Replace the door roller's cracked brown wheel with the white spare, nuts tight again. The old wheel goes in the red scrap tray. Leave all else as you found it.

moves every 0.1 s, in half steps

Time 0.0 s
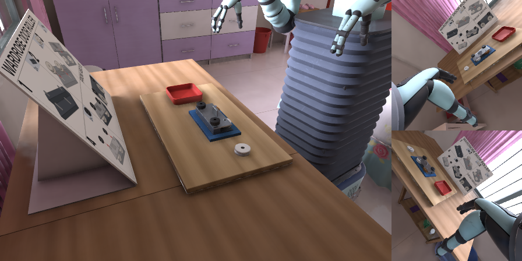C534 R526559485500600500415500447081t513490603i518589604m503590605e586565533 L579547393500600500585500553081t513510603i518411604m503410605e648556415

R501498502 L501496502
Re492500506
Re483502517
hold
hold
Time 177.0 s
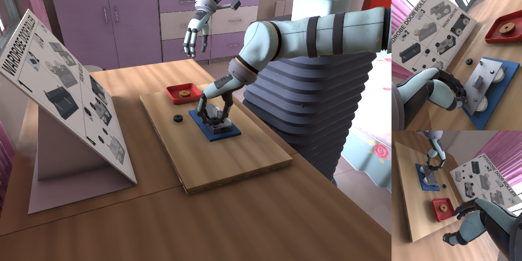C534 R500569454499600500438500422044t512511605i520568605m505568605e476511536 L509587385502600499600498501016t513475604i520446605m505447605e596520356

L501496502504580502500t501486496i498509497e469424484
L502498499501572502500
L500498497498572501500e479500506
L502496499500576500500
L503498500502582499500
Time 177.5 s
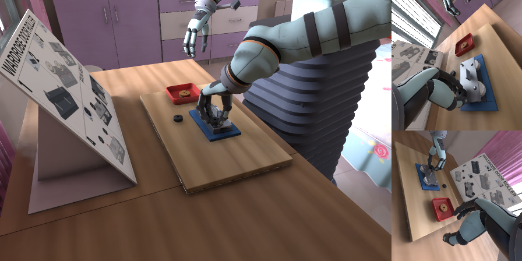C534 R500569455499600500438500422044t512511605i520568605m505568605e476511536 L509587385500600498575499434016t513475604i520446605m505448605e590512355

L503498500502596499500
L501498502503592500500
L501498502503554500500
L503496503500518500500
L504496502
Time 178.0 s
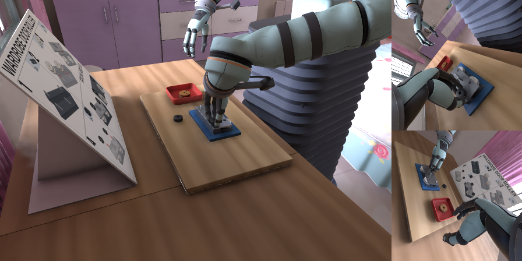C534 R499569455499600500438500421044t512511605i520568605m505568605e476511536 L509587385499600500525500403016t514475604i520446605m505448605e581518361

hold
Lt499491497i499506498m500504498
L501498502500498497500t500498500i500502500m500501500
L501496502500490497500t500501500i500499500m500499500
L501494502499470498500t500501500i500498500m500499500
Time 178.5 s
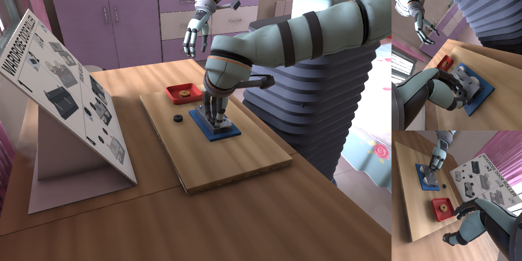C534 R499569455499600500438500421044t512511605i520568605m505568605e476511536 L509587385500600500531500405019t513477605i520445606m505447605e581518361

L503494500499444498500t500501500i500498500m500498500
L503496500500418500500t500502500i500497500m500497500
L503498500500404500500t500505500i500495500m500493500
L504496502501408502500
L504496505501418502500t500503500e521484488
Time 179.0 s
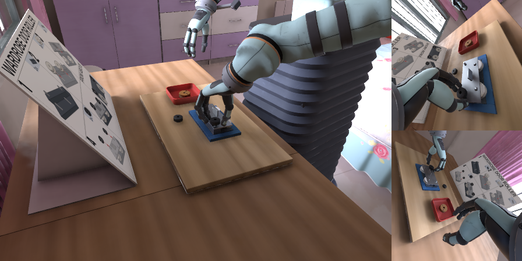C534 R500569455499600500438500422044t512511605i520568605m505568605e476511536 L509587385502600500589498455029t513482605i520440606m505440605e591511354

L504496507501418502500t500501500m501499500e534542503
L501498504500404500500e535578518
L500496497498392501500
L500496497497390503500
L500496500497396503500
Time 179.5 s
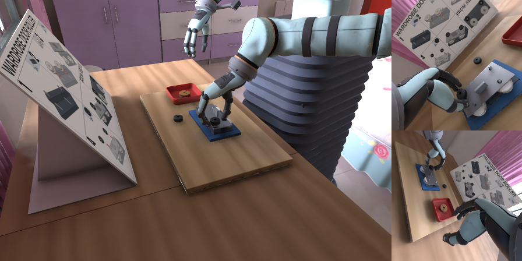C534 R500569454499600500438500422044t512511605i520568605m505568605e476511536 L509587385501600502589498545030t513482605i520439606m506440605e596527359

L500498503496408501500
L501500502497426500500
L503500500497450500500e471530531
L503500500497472500500
L504498502499488498500
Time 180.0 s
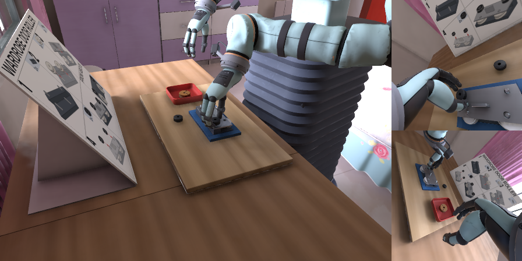C534 R499569455499600500438500421044t512511605i520568605m505568605e476511536 L509587385499600501556500583031t513482605i520439606m506440605e589538369

hold
hold
hold
L500498500497500500500t500494500i500506500m500505500
L500498500497502500500
L501498502499502498500i500506500m500505500
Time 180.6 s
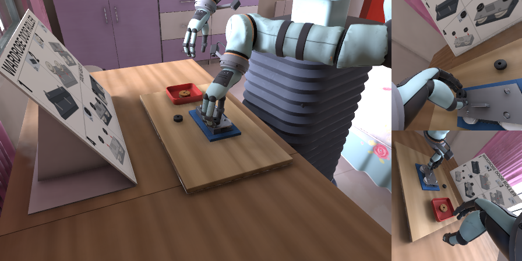C534 R499569455499600500438500422044t512511605i520568605m505568605e476511536 L509587385500600500556500583022t513478605i520444606m506444605e589538369

Lt500495500i500506500m500505500
Lt500501500i500506500m500505500
L501496502500502500500t500498499i500502499m500501499
L501496502500504500500t500491497i499504498m500503498
L503498500500506500500t501484495i499506497m499506497
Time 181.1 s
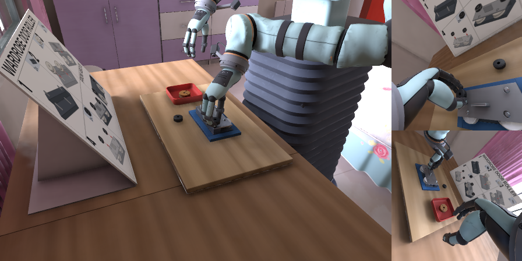C534 R499569455499600500438500422044t512511605i520568605m505568605e476511536 L509587385501600500558500582018t513477604i520447605m506446605e588538369

L503496500500522500500t501483495i499508497m499507497
L503496500500544500500m499507497
L500496500501572502500t501485496m500507497
L503496500501596502500e535436448
L503496500500608500500
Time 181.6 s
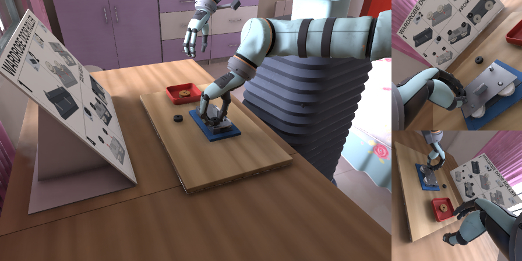C534 R500569455499600500438500421044t512511605i520568605m505568605e476511536 L509587385501600499595500532016t514475604i521448605m505447605e595529360

L503498500500606500500
L503496500503594500500e488424473
L501496502503580500500e468420483
L502496499501572502500
L499496496500570500500e474484503
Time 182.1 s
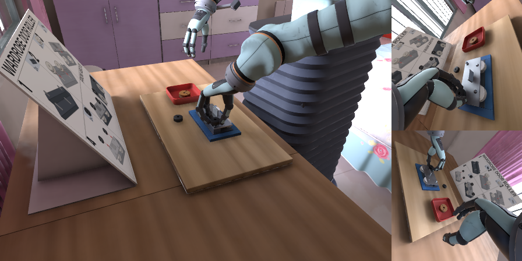C534 R499569455499600500438500422044t512511605i520568605m505568605e476511536 L509587385500600499589499454016t514475604i521447605m505446605e591509354

L499496498500572500500
L500496500503578500500
L500498500503592500500t498486496i498508498
L501496502501592502500
L500496503501558502500
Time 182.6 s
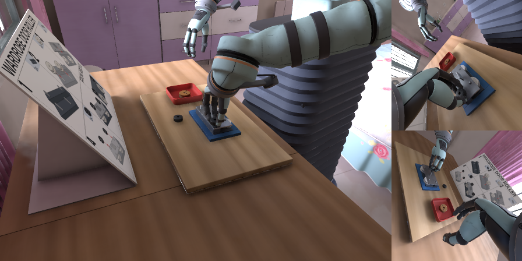C534 R499569454499600500438500422044t512511605i520568605m505568605e476511536 L509587385499600500532501405016t514475604i520447605m505446605e583517359

hold
hold
hold
L501496502
L501496502499500498500t499492498i499505499m500504499
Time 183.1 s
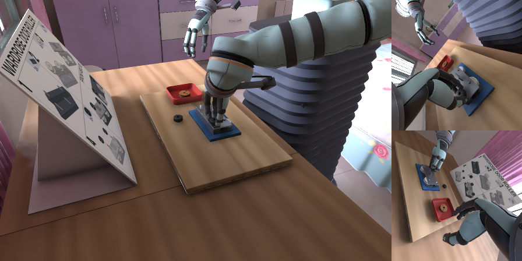C534 R500569454499600500438500421044t512511605i520568605m505568605e476511536 L509587385499600500528500404016t514475604i520447605m505446605e581518361

Lt500499500i500501500m500501500
L503496503499488498500t500501500i500499500m500499500
L503494503499464498500t500501500i500498500m500498500
L501494502500438500500t500501500i500497500m500498500e534480478
L502496499500414500500t500502500i500497500m500497500
